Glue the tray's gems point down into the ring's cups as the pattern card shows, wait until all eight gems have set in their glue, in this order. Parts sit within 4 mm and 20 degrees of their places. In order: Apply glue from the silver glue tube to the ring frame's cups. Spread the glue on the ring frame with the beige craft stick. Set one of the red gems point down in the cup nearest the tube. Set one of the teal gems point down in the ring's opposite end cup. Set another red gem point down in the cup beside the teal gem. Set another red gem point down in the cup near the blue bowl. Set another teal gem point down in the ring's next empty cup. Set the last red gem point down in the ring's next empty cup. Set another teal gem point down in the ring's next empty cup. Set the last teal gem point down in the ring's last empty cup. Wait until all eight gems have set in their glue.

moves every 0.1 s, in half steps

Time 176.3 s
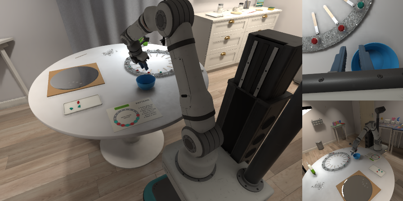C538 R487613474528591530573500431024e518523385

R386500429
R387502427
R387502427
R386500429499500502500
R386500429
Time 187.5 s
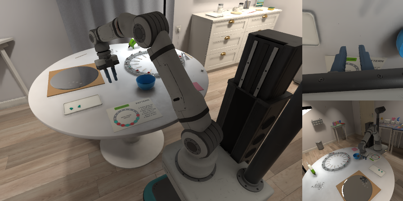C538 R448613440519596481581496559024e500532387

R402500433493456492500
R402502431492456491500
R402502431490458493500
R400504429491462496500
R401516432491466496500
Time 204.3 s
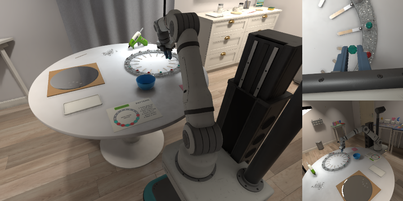C538 R531613514525594523577494437017e531537410

R605502584514510498500
R601512582514508498500
R588528569511506498500
R565540553508506499500
R538544533506504499500
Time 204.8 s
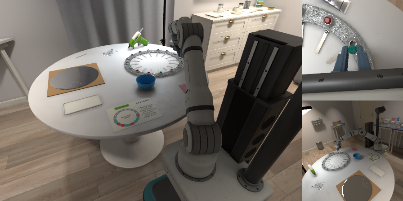C538 R552618530528592529573499432017e540548421

R518536516
R505520504
hold
hold
hold
R500508500
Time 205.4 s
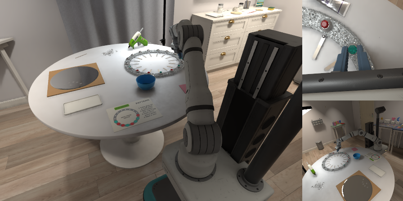C538 R554623532528591530573500431017e541550423

R500516500
R500522500
R498522499
R498518499
R500512500
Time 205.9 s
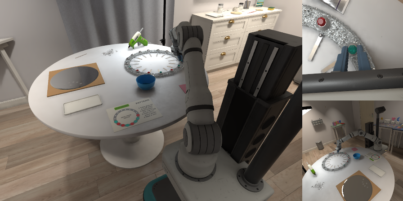C538 R554628532528591530573500431017e541552424

R500506500
R500504500500500500510
R500504500500500500507
hold
hold
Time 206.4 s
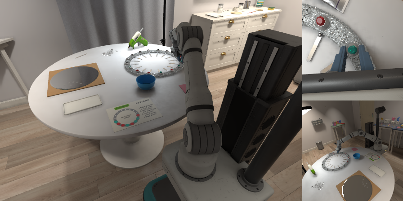C538 R554629532528591530573500431024e541552424

hold
hold
R500498500
hold
R500496500
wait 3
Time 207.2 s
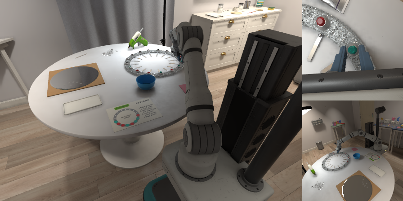C538 R554629532528591530573500431024e541552424

R500484500
R500462497499500502540
R499434487494500505540
R500418470486500512540
R498418442476500522540
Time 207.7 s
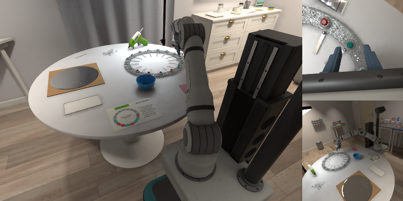C538 R554615528523594524573500431048e542549422

R496426418470500530540
R494448404468500531540
R494464404470500528540
R496478420477500521540
R497484443486500512500
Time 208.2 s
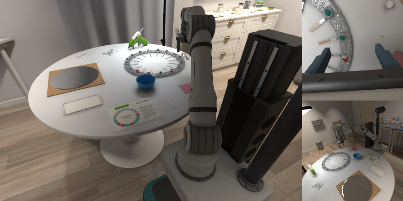C538 R553604509502600503573501431088e547539414

R498494469492500507500
R498500486496500502500
R500502497
hold
hold
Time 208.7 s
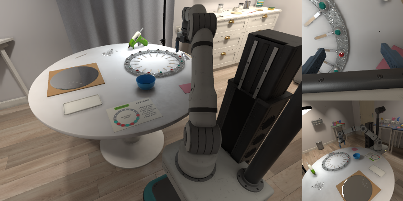C538 R553604504500600500573500431110e547538412

hold
hold
hold
hold
hold
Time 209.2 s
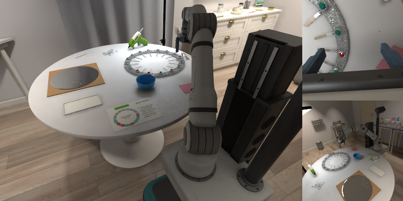C538 R553604504500600500573500431110e547538412

R500500500
hold
hold
hold
hold
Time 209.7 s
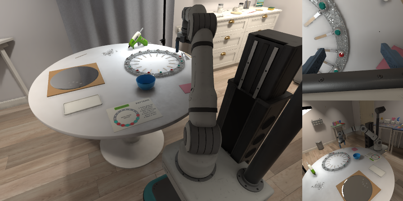C538 R553604504500600500573500431110e547538412

hold
hold
hold
hold
hold
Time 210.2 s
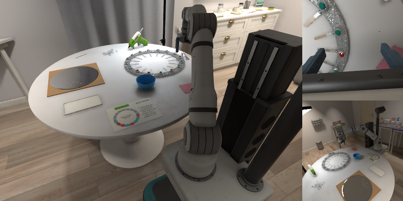C538 R553604504500600500573500431110e547538412

hold
hold
hold
hold
hold
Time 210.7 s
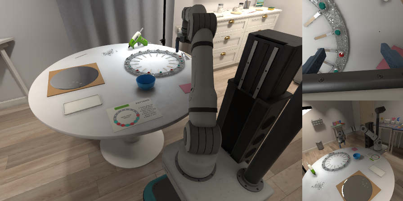C538 R553604504500600500573500431110e547538412

hold
hold
hold
hold
hold
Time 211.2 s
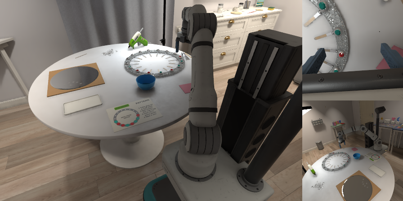C538 R553604504500600500573500431110e547538412

hold
hold
hold
hold
hold
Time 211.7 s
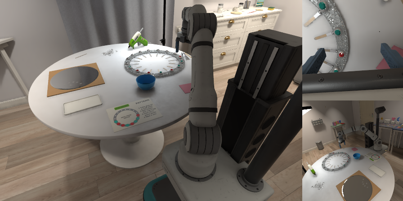C538 R553604504500600500573500431110e547538412

hold
hold
hold
hold
hold
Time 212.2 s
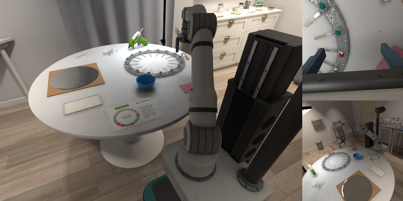C538 R553604504500600500573500431110e547538412

hold
hold
hold
hold
hold
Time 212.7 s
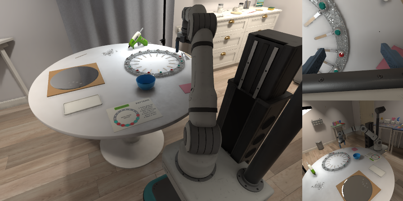C538 R553604504500600500573500431110e547538412

hold
hold
hold
hold
hold
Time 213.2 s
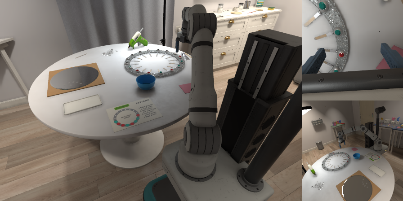C538 R553604504500600500573500431110e547538412

hold
hold
hold
hold
hold
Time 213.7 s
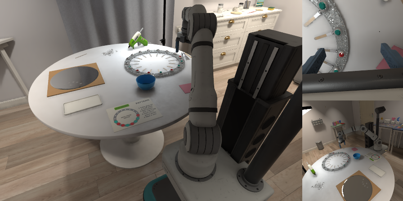C538 R553604504500600500573500431110e547538412

hold
hold
hold
hold
hold
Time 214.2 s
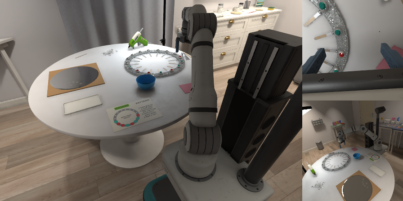C538 R553604504500600500573500431110e547538412

hold
hold
hold
hold
hold
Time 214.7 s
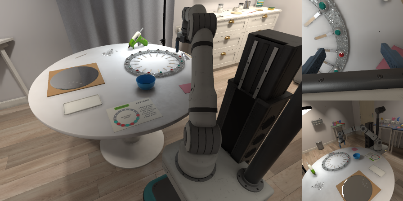C538 R553604504500600500573500431110e547538412

hold
hold
hold
hold
hold
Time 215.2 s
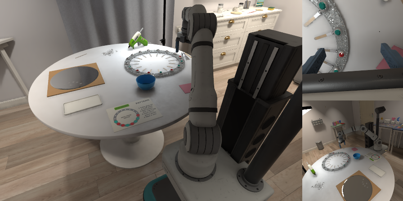C538 R553604504500600500573500431110e547538412

hold
hold
hold
hold
hold
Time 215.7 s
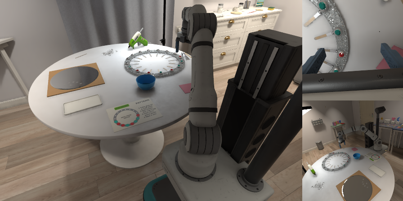C538 R553604504500600500573500431110e547538412

hold
hold
hold
hold
hold
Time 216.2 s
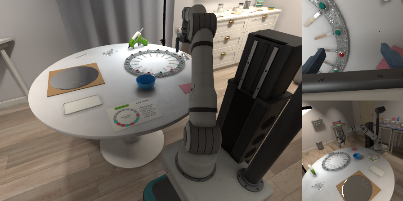C538 R553604504500600500573500431110e547538412

hold
hold
hold
hold
hold
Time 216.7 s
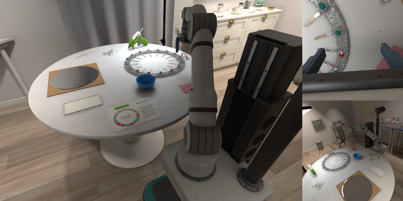C538 R553604504500600500573500431110e547538412

hold
hold
hold
hold
hold
